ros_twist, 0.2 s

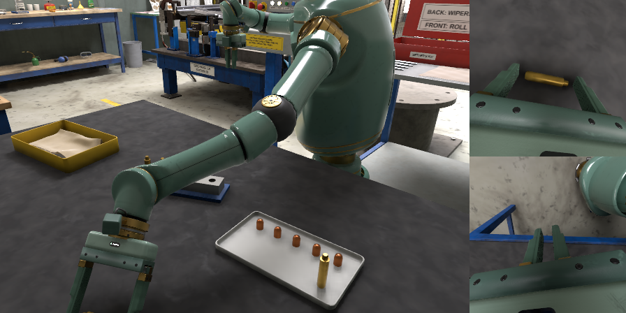R 420 -238 194, 1 0 -100, -94 35 -1, 16. L 468 829 19, 10 72 -69, 99 -14 0, 92. Base. Camera 204 1190 486, 13 -89 -44, -99 -14 0

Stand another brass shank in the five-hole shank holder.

right_twist: {linear: {x: 0.000, y: 0.000, z: 0.000}, angular: {x: 0.00, y: 0.00, z: 0.00}}
right_gripper: {position: 0.016}
left_twist: {linear: {x: -0.001, y: 0.001, z: -0.002}, angular: {x: 0.00, y: 0.00, z: 0.00}}
left_gripper: {position: 0.092}
cmd_vel: {linear: {x: 0.000, y: 0.000}, angular: {z: 0.00}}
